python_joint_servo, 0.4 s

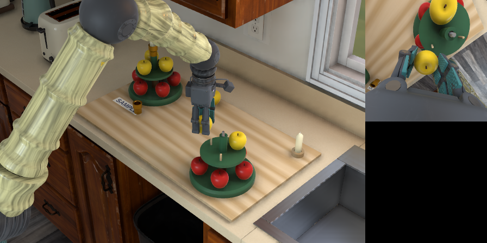R joints 153 20 -1 104 -22 -49 77, 712 -376 1088, 1 1 -100, -95 -30 -1, 49. Torso joints 636. Camera -480 -1105 2112, 67 45 -59, 54 -84 -2
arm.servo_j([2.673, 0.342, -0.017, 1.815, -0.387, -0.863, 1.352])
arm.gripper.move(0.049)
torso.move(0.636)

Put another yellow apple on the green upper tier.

arm.servo_j([2.678, 0.364, -0.050, 1.801, -0.399, -0.870, 1.352])
arm.gripper.move(0.040)
